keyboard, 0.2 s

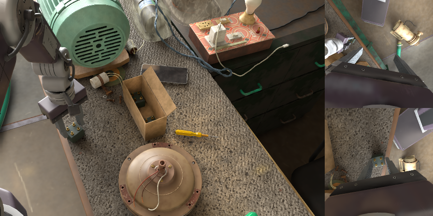R -213 780 497, 0 100 0, -68 0 -74, 46. L -437 502 530, 0 100 0, -94 0 33, 110. Camera 829, 4 81 59, 100 -5 0

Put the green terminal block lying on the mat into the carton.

R> s1 x40
